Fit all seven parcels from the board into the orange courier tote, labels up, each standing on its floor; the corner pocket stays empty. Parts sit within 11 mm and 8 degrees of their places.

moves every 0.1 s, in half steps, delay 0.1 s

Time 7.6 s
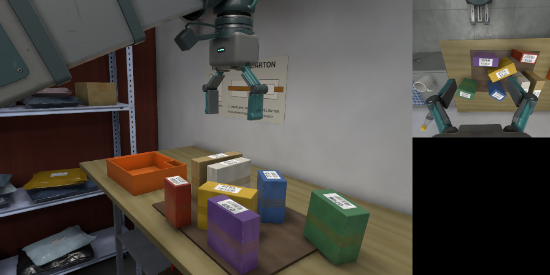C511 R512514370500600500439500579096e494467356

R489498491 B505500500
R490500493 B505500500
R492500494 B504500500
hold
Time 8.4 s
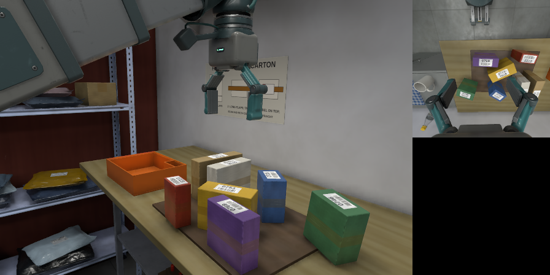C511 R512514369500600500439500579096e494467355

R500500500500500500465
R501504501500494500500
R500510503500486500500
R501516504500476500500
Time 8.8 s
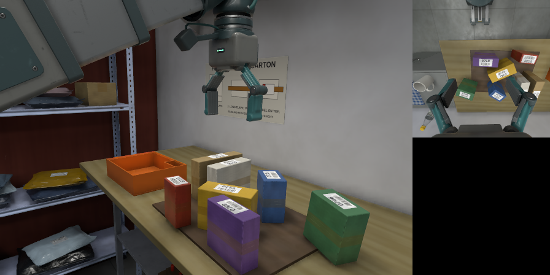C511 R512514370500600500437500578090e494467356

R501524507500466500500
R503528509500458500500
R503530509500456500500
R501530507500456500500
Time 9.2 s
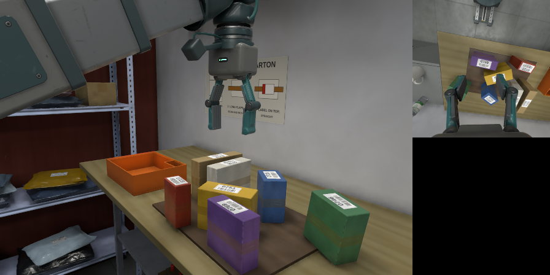C511 R512518371500600500423500564061e494471356

R503530506500456500500
R503530509500454500500
R503532509500454500500
R503532509500454500500
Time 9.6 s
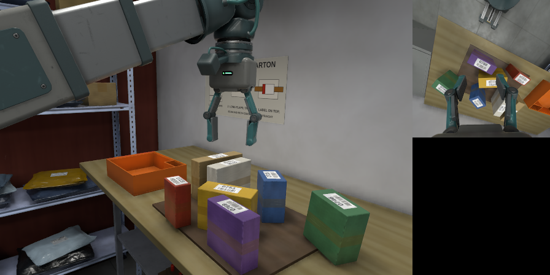C511 R513524372500600500408500540061e494475357

R503530509500456500500
R503530509501456499500
R503530509500456500500
R501530507500454500500
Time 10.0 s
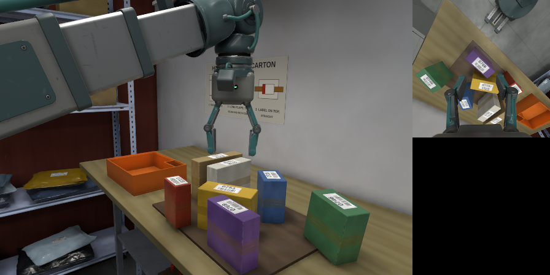C511 R513529374500600500401500514061e495480359

R503530509500454500500
R503530509500454500500
R503530509500456500500
R503530509500456500500
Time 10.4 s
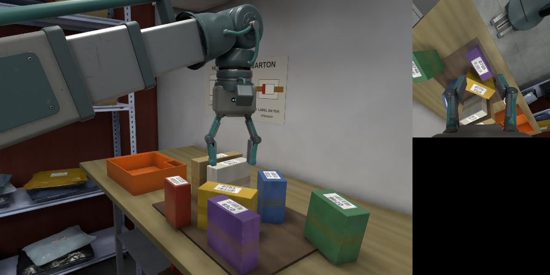C511 R513535375500600500401500486061e495484360

R503532509500456500500
R503538509500456500500
R501542507500456500500
R503548506501464499500
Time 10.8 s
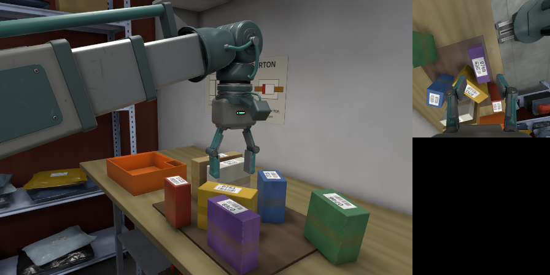C511 R514540376500600500407500464061e495489361

R501552504501472499500
R500550503500484500500
R500544500
R500528500
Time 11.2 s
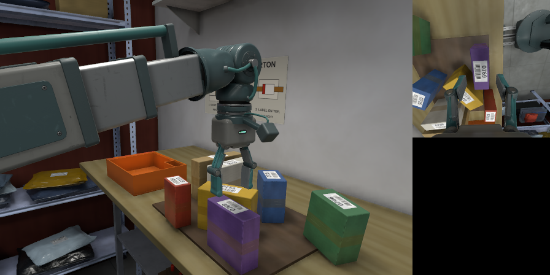C511 R514549377500600500416500446061e495496361

hold
R500504500
hold
hold
R501510501
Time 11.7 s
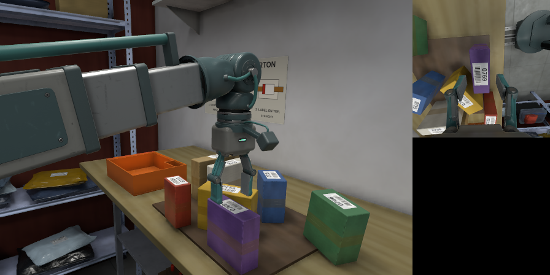C511 R514552377500600500416500446061e495499362

R501522501
R501536501
R500544500
R500540500
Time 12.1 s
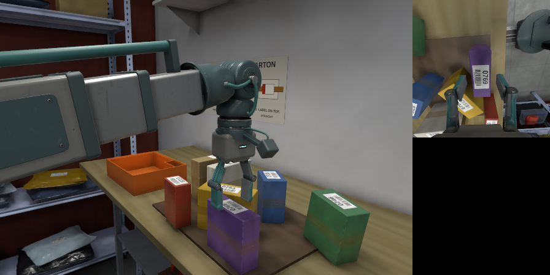C511 R514556377500600500416500446061e495502362

R500530500
R500518500
hold
hold
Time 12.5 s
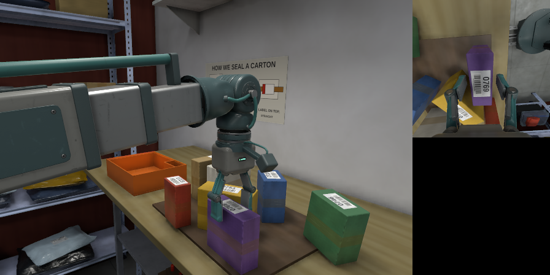C511 R514561377500600500416500446061e495507362

R500500500500500500477
hold
hold
hold
hold
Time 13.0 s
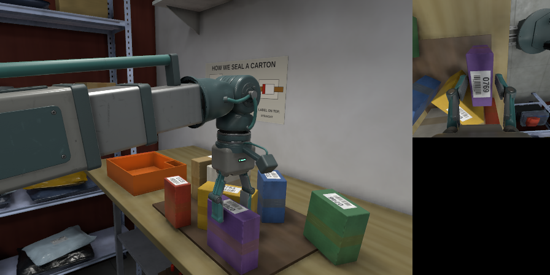C511 R514561377500600500416500446052e495507362

hold
R500496500
R500480500
R500458500
R500420500
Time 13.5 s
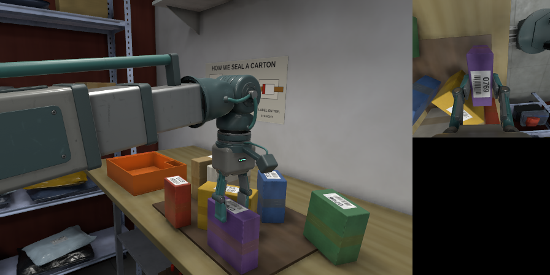C511 R514561377500600500416500446041e495507362

R500388500
R500366500
R500362500
R497364506
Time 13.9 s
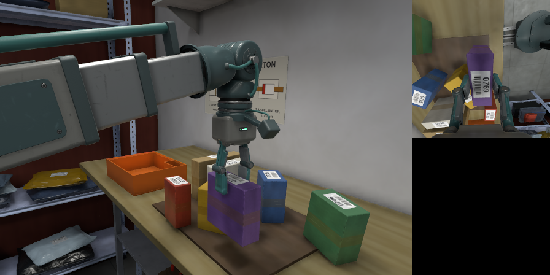C511 R514544377500600500416500446041e496493362

R492372518
R476408553
R461450589500498500500
R450486616
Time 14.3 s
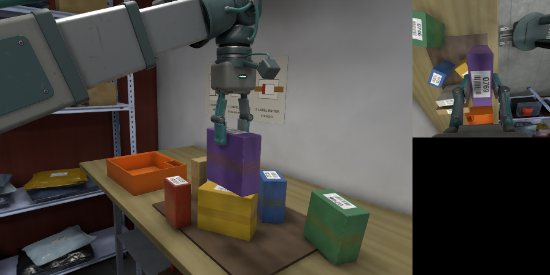C511 R513522380500600500416500446041e495474365

R445500626501496501500
R445504626
R445504626
R445506626500498500500
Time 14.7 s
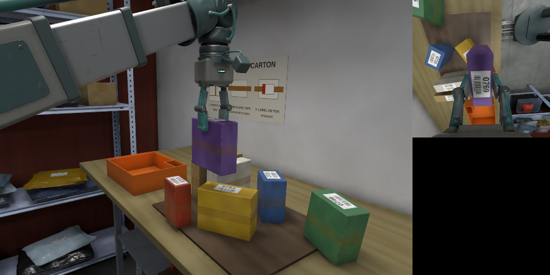C511 R504521401500600500417500445041e489473384

R445506626500496500500
R445504626
R445504626
R445504626503498500500
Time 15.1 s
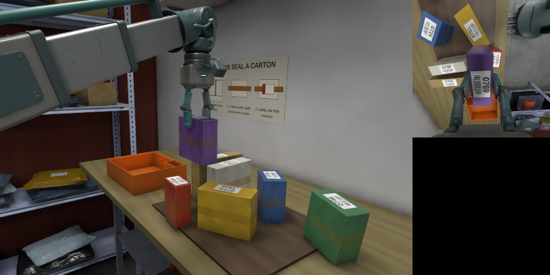C511 R494523423500600499418500443041e481473404

R445504626
R445504626500496500500
R445504626
R445504626500496500500
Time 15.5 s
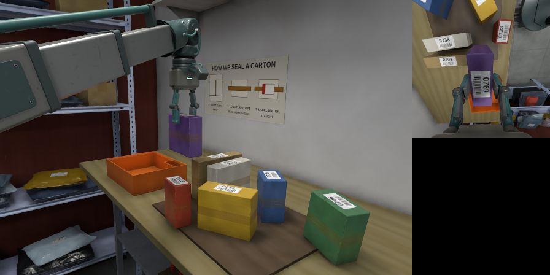C511 R485524445500600500418500442041e474474424

R445504626
R445504626
R445504626501498501500
R445504626
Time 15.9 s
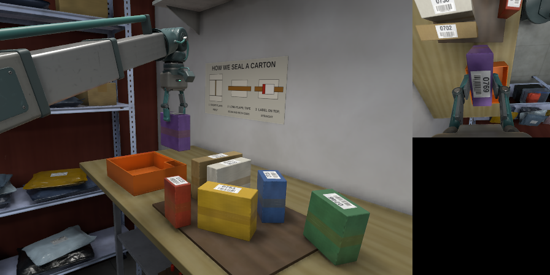C511 R477525465500600499419500441041e466474445

R445504626500496500500
R445504626
R447504624500496500500
R450504619
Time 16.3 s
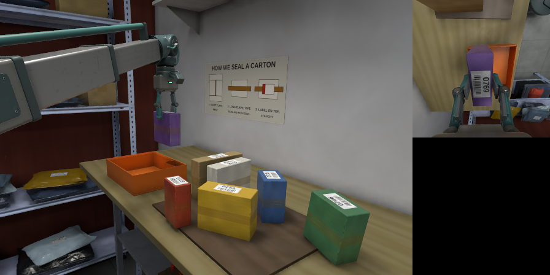C511 R466527490500600499420500440041e459475467

R453510608
R465526577
R477540546
R492552518
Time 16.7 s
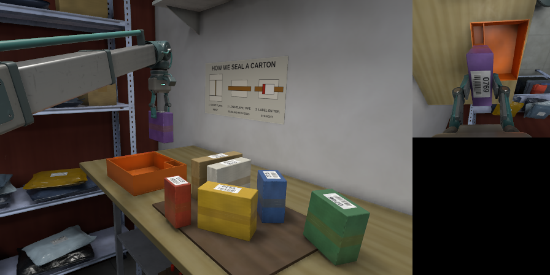C511 R458529509500600499421499439041e452477485

R498554504
R500552500
R500544500
R500526500501498499500
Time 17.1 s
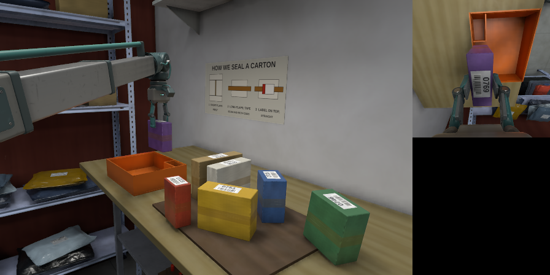C511 R457539511500600500421500439041e451486487

hold
hold
hold
hold
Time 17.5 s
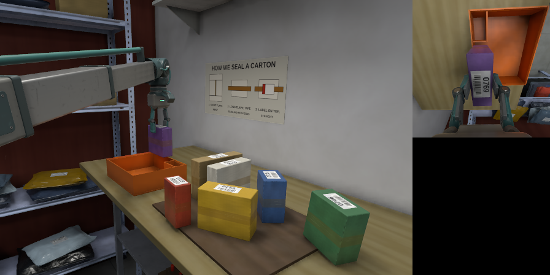C511 R457543511500600500421500438041e451489487

hold
R500508497
R500520494499502501500
R500538494
R500550497
R500560500
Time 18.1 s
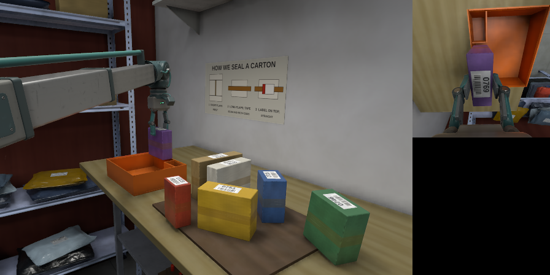C511 R457545511500600500421500438041e451492487

R500566500
R503558500
R504544499
R504530499
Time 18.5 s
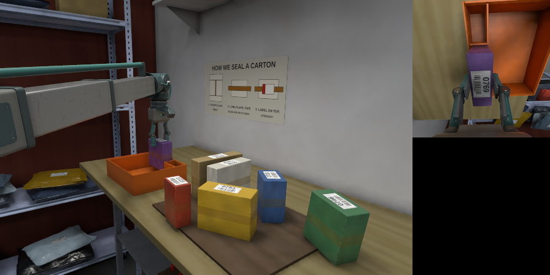C511 R457557511500600499421499439041e451502487

R504520499
R501510499
hold
R500498500
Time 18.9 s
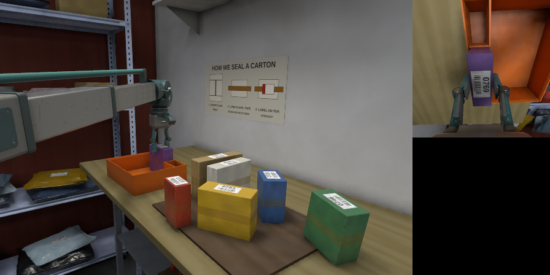C511 R457562511500600499421499439041e452507487

hold
hold
R500502500500500500510
hold
hold
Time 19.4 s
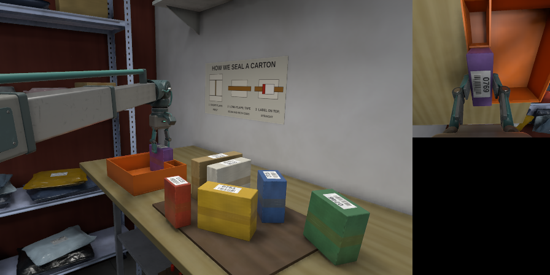C511 R457562511500600500421500439044e452507487

R500500500
R500490500
R500472500
R501440499500500500524
